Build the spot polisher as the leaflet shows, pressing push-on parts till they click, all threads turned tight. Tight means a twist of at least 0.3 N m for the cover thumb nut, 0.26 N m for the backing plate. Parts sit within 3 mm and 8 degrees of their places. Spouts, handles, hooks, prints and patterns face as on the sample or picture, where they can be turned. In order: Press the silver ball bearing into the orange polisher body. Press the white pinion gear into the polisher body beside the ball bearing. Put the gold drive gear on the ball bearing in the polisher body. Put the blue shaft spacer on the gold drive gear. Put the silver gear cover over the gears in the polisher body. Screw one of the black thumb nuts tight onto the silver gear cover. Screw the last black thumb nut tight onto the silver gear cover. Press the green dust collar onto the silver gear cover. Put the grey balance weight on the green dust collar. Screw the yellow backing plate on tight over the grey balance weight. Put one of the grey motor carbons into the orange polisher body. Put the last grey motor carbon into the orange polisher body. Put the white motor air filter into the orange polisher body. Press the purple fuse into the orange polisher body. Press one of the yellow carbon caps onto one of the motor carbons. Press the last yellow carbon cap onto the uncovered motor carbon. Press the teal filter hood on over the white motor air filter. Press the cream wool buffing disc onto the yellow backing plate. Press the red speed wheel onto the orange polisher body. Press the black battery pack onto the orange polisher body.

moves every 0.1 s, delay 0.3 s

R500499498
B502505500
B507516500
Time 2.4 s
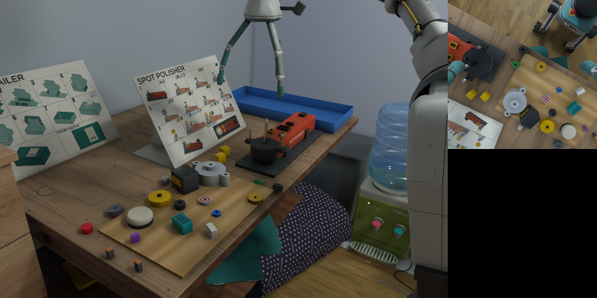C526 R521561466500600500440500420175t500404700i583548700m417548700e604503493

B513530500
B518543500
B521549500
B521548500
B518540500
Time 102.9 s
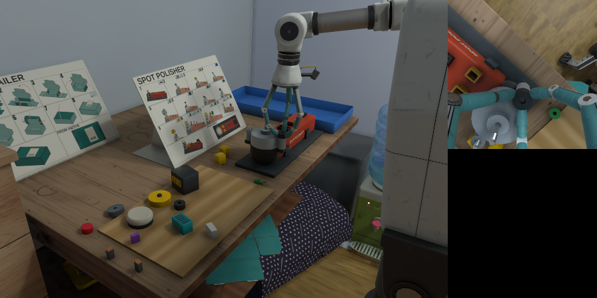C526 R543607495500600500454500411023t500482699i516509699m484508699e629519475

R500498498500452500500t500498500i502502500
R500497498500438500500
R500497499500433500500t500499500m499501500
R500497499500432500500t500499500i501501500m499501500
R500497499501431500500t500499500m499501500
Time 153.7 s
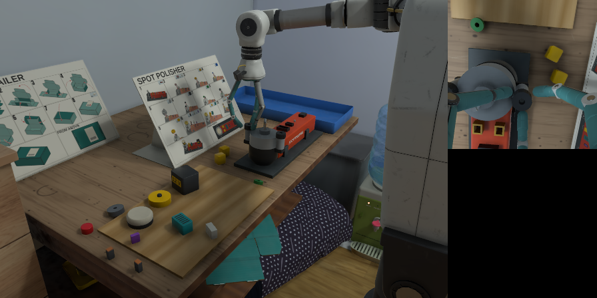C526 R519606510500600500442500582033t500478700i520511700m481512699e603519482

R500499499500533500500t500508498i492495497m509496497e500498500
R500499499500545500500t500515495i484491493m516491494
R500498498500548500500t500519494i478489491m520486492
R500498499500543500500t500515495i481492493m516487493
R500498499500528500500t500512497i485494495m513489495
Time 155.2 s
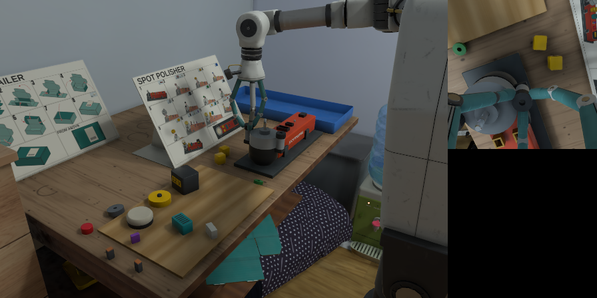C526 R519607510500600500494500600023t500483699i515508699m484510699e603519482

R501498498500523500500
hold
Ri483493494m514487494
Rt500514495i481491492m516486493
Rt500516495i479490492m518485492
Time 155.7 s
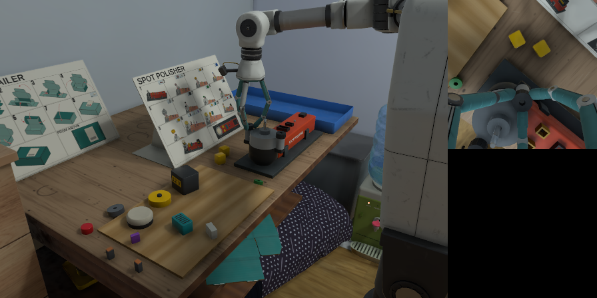C526 R519607510500600500544500590023t500483699i515509699m484510699e603520482

R501498498500501500500i478490491m519485491e500497500
R501498498500507500500m519485492
R501498498500515500500
R501498498500522500500
R501498498500525500500
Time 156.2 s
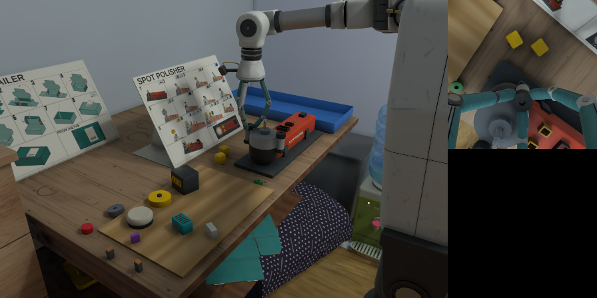C526 R519607510500600500547500588022t500483699i514509699m484509699e603520482

R501498498500519500500
hold
hold
hold
hold
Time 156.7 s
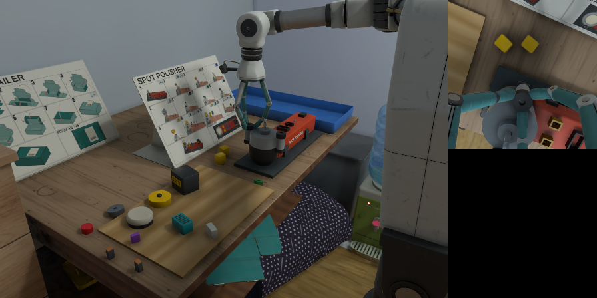C526 R519607510500600500570500571022t500483699i514509699m484509699e603519482

R500498497500501500500t500508497i489495496m510492496
Rt500500501i500500501m500500501
R500498498500499500500t500499500i501500500m499500500
R500498498500492500500t500498500i501501500m498500500
R500498498500473500500t500498499i501501499m498500499
R501497498500454500500t500497500m498501500
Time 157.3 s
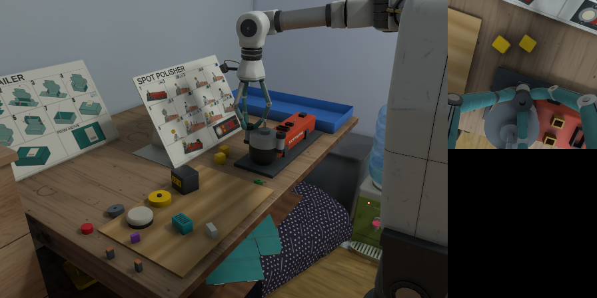C526 R519607510500600500573500569024t500483699i515509700m483510699e603519482

R501496498501442500500t500497500i503501499m498501500
R500496499501437500500i502501500e500498500
R500497499500436500500i502501500
R500499499500436500500t500499500
R500500499500436500500i501500500
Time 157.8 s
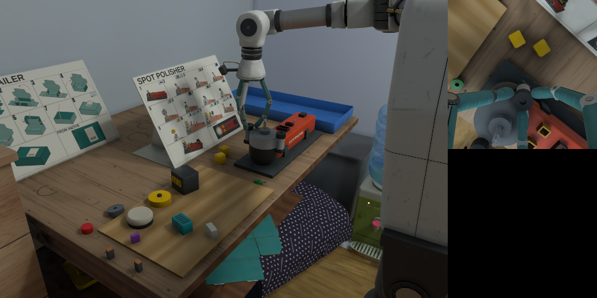C526 R519606510500600500535500594031t500478699i518511699m480511699e603520482

R500501499500438500500t500502500i498498500m502499500
R500500499500452500500t500504500i496497500m504498500
R500500498500470500500t500504500m504498500
R501499498501494500500t500504500i496498500m504498500
R501499498501514500500t500499500i496498500m500501500
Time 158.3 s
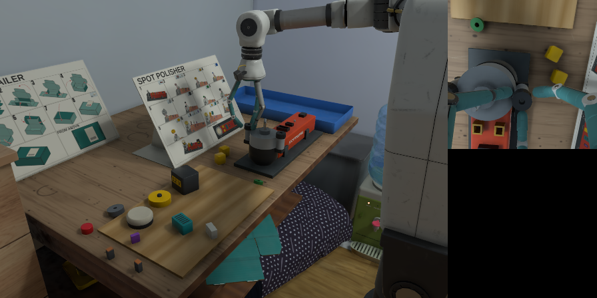C526 R519607510500600500436500576031t500478699i519511699m481511699e603520482

R500499499500533500500t500501500i499499500m502499500e500498500
R500499499500545500500t500507498i491495497m509493497
R500498499500548500500t500512496i485492494m516490494
R500498498500543500500m514491494
R500498498500528500500
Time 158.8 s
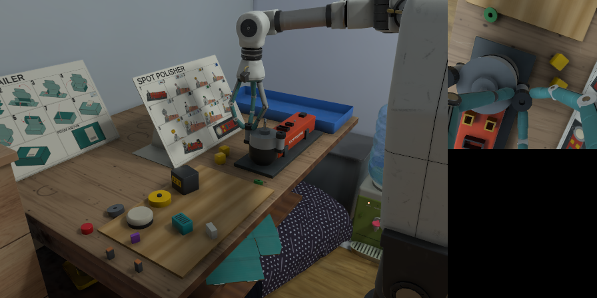C526 R519607510500600500442500582025t500481699i516508700m483511700e603519482

Rm513490495
Ri485494495
hold
hold
R500498498500508500500
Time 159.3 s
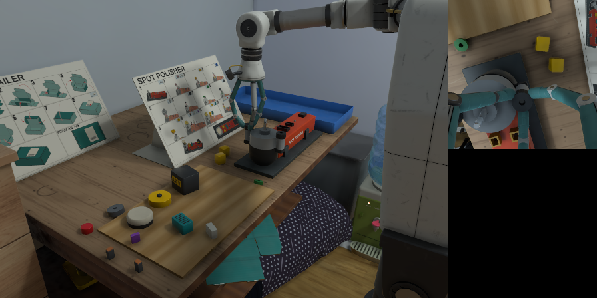C526 R519607510500600500485500599023t500482699i515507699m485511699e603519482

R501498499500517500500
R501498499500530500500
R500498498500538500500
R500498498500539500500
R500498498500535500500e499498500
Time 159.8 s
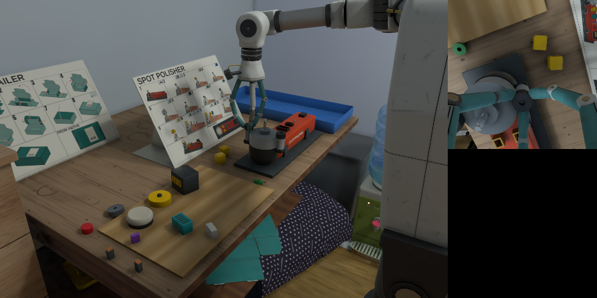C526 R519607510500600500494500600023t500482699i515508699m485511699e603520482

R500498498500523500500
hold
hold
Rt500510497i484493494m514489494
hold
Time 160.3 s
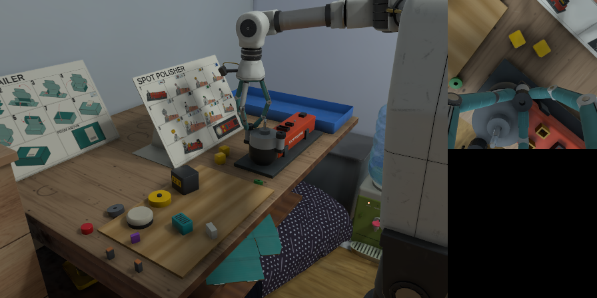C526 R519607510500600500544500590023t500483698i515508699m485511699e603519482

R501498498500501500500
R501498498500507500500t500512496i482492493m516488493
R501498498500515500500t500514496i480490492m518487492
R500498498500523500500i479490492m519486492
R500498498500526500500
R500498498500519500500
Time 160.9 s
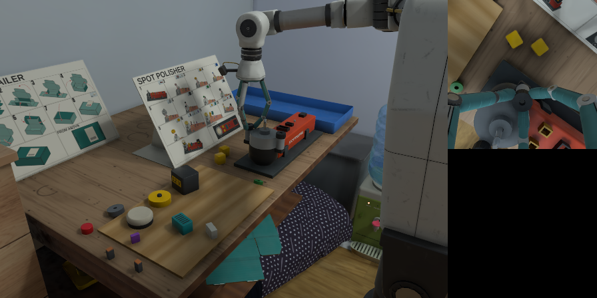C526 R519607510500600500549500587023t500483698i515508699m485511699e603519482

hold
hold
hold
hold
R500498498500501500500t500507498i489495496m510493496
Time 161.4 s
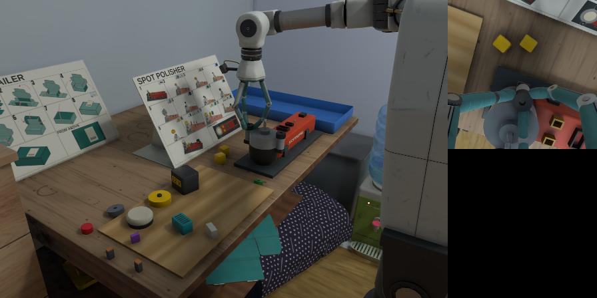C526 R519607510500600500572500570022t500483699i515508699m485511699e603519482

R500498498500502500500t500499500i500500501m500500501
R500498498500499500500i501500500m499500500
R501498498500492500500t500498500i501501500m499500500
R501497498500473500500t500498500i501501499m498500499
R501496498501455500500t500497500i502501500m498501500
R500496499501442500500t500498500m498501500
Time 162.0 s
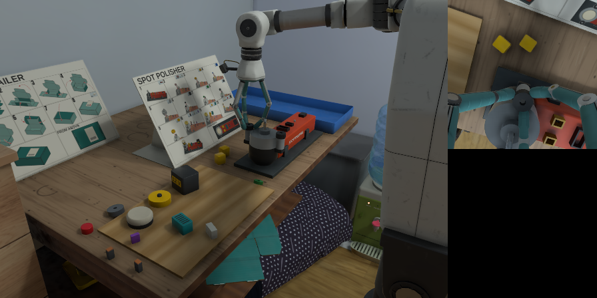C526 R519607510500600500572500570026t500481699i517509700m484512700e603519482

R500496499500437500500i501500500e500499500
R500498499500436500500t500499500i502501500m499500500e500498500
R500499499500436500500i502502500m499499500
R500500498500436500500t500498501m499499500
R500501498500438500500t500501501i497499500m502498500
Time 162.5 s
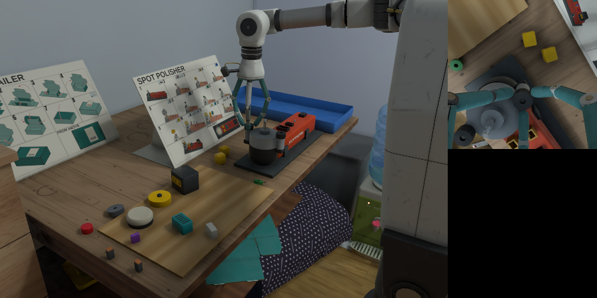C526 R519606510500600500506500600031t500478699i519510700m481513699e603519482

R500501499500452500500t500504500i495498500m504497500
R500500499500470500500t500505500i495498500
R500499499500494500500t500505500i495497500m504497500
R500498498500514500500t500499500i496497500m500501500
R500498498500533500500t500503499i497498499m504498499
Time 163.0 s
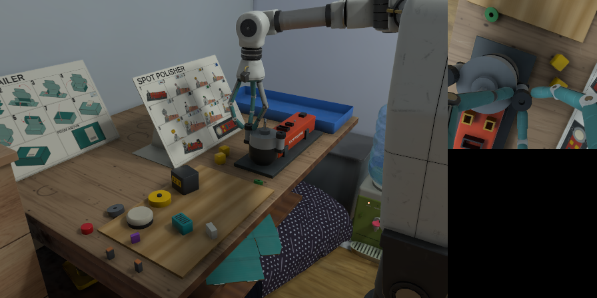C526 R519607510500600500428500569027t500480699i517510700m483510700e603520482

R500499498500545500500t500510497i490495496m511493496e500498500
R501499499500548500500t500514496i485493494m516489494
R500498499500542500500t500512496i485493494
R500498499500528500500
Rm514489494
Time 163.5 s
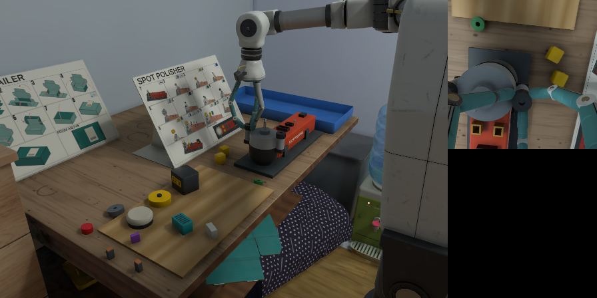C526 R519607510500600500455500590023t500482699i515508700m484510700e603520482

hold
hold
Ri485494495
R501498498500501500500
R501498498500508500500
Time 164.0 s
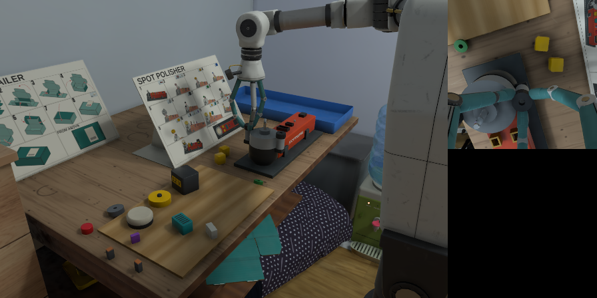C526 R519607510500600500486500599023t500482699i514508699m484510699e603519482

R501498498500517500500
R501498498500529500500
R500498498500538500500
R500498498500539500500i484494494m514488494
R500498498500535499500t500512496i482493493m516486493
